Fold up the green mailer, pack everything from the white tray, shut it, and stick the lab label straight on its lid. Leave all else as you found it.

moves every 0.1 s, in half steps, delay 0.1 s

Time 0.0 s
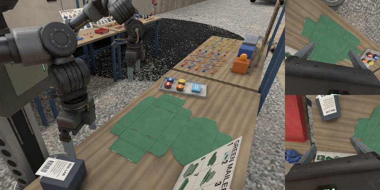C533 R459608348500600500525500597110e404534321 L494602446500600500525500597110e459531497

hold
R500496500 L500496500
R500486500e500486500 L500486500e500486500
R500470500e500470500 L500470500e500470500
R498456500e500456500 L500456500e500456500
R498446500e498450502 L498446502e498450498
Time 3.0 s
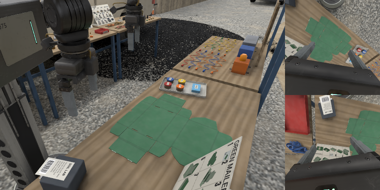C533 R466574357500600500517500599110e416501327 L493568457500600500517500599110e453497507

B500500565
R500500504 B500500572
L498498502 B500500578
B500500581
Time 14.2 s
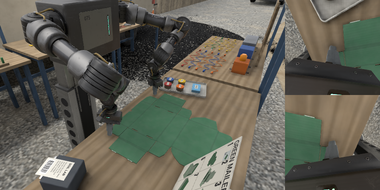C533 R464670418494599491401496514000e471568372 L526670513506599509553505415000e561568540

R504518500e486526493 L498516496
R504512504e488524494 L498510494
R504504506e494518500 L496504492
R506502510 L494500490
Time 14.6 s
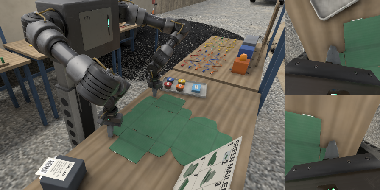C533 R464673418494599491401495514000e469573372 L526673512506599509553505415000e561571540

R506502510 L494500490
R506502512 L494500492
R506498512 L496496492
R506484510504500498500 L496482494496500502500
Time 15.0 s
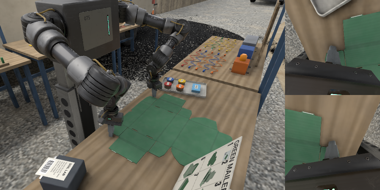C533 R465673419494599490401495515000e469574373 L525673510506599509553505415000e561571537

R506466508506500496500 L496466494494500502500
R509450514508504494500 L492452488492496504500
R511446520510506494500 L485446481490492506500
R517446529512512492500 L481446471488488508500
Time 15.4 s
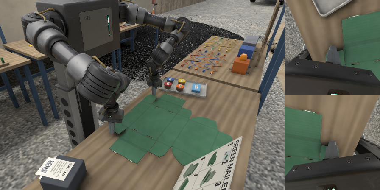C533 R466668420496600493401497515000e470570371 L524668510505600507554503416000e561567538

R521450537514516491500 L475450463486484509500
R528458547516520491500 L470458453484480509500
R534466555518524491500 L466466447482476511500e502480490
R540478559520528489500 L464478439482472513500e502494490
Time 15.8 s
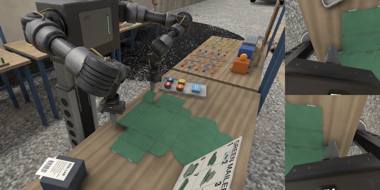C533 R469658426500600500403500524000e470564370 L520658504500600500562500421000e563561539

R542488556520530491500 L466486439485470515500e498506490
R542500554520530491500 L466498437485470515500e496520490
R542508556518528493500 L468508437487472515500e496526488
R540520553516524493500 L470520441488478512500e493536486
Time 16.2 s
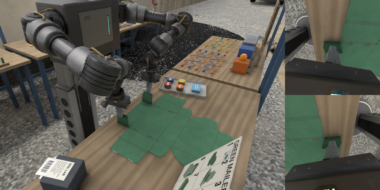C533 R478655438509599513411502545000e472566372 L512655491492599487577498437000e562563535

R538530549514518495500 L472530447490482510500e487546482
R530542541506510500500 L474542455496490504500e485546465
R523550535496504504500 L479552463504494498500e480542443
R515556523488500506500 L485556477512500492500e475536427
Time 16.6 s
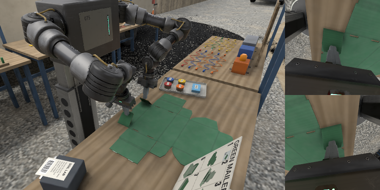C533 R485660446512597519416500554000e472572375 L508660482488597481584500445000e560569532

R509554514484500509500 L492554488516500489500e473532429
R502536506488500506500 L496536494e480518451
L498516500506500496500e491506476
hold
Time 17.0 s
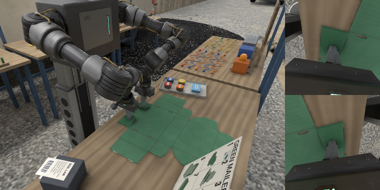C533 R487670450507599511416500554000e478578386 L505670478493599489584500445000e556575519

hold
hold
hold
R494482492498498500500 L504480508500502500500
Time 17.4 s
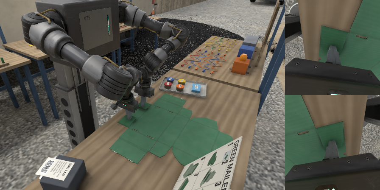C533 R487670450507599510416500554000e478578386 L505670479494599490584500445000e555575518

R487462480496494502500e508460488 L511460520502506498500
R473440461496488502500e501440472 L524440541502512496500
R460434445494484502500 L534436559504516496500
R451446426492480502500 L549446576506520494500
